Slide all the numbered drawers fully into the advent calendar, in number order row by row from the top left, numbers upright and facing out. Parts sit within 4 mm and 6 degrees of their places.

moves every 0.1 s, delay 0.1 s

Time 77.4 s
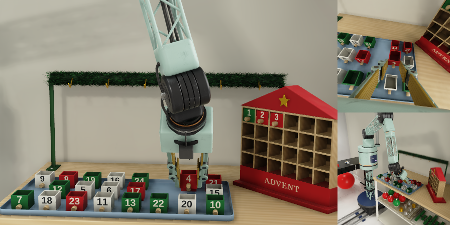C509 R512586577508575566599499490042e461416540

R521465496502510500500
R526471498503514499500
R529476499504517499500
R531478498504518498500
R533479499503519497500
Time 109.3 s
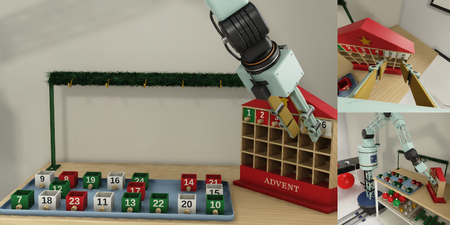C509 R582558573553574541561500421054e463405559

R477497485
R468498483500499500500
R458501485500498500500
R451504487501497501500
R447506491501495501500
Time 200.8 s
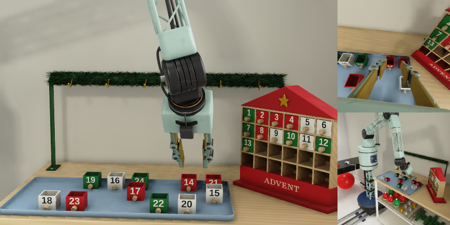C509 R514585600509574567599499487054e465412556

R493514498500495501500
R497510501
R500505502
R500502501499500500500
hold
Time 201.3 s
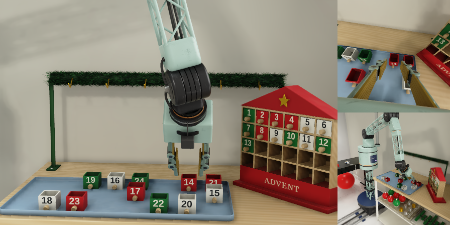C509 R512589600505574567600500492054e467416556

hold
R500506502
R501512504
R501518507
R501520508
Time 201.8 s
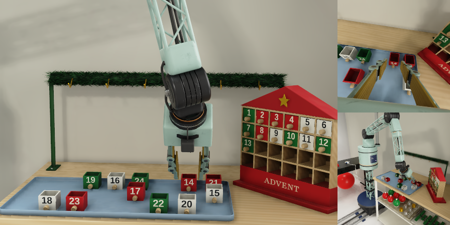C509 R512594601505574567600500492054e468420557

R500518508
R500514506
R500508503
R500505502
hold
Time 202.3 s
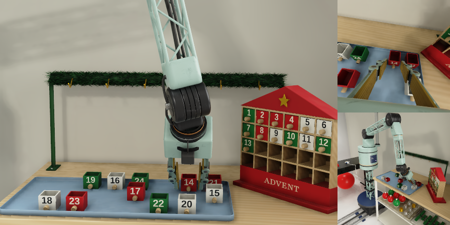C509 R513600604505574567600500492054e471426558

hold
hold
hold
R500500500500500500460
R500500500500500500460
R500500500500500500460
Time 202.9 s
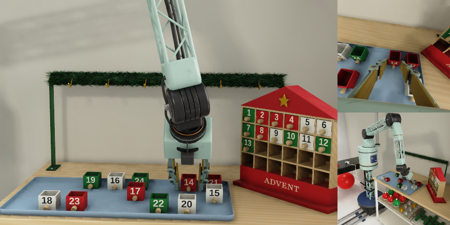C509 R513601604505574567600500492046e471426558

R500500500500500500490
R500500500500500500490
R500500500500500500490
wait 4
R500494498
R500486496
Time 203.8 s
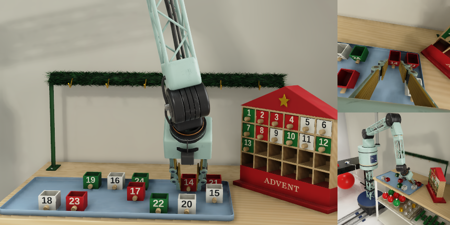C509 R513600604505574567600500492042e470425558

R499475494
R500468494
R504468494501502501500
R508472494501505501500
R511478494502509500500
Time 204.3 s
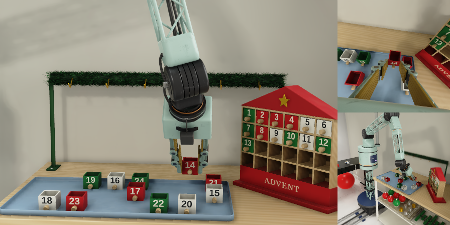C509 R514585600508575566599500487042e465412557

R514483495503513499500
R519488495503516498500
R521490495503518498500
R522492495503518498500
R523495495503519498500
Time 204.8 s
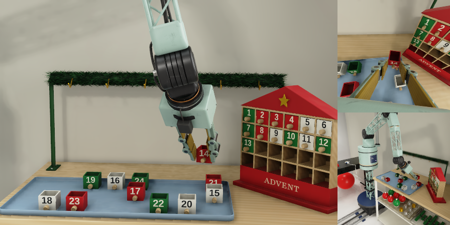C509 R524578598529571564591500459042e462406555

R525497496502519498500
R524498498502519497500
R524498499502518497500
R523499500502518498500
R521499502501516498500
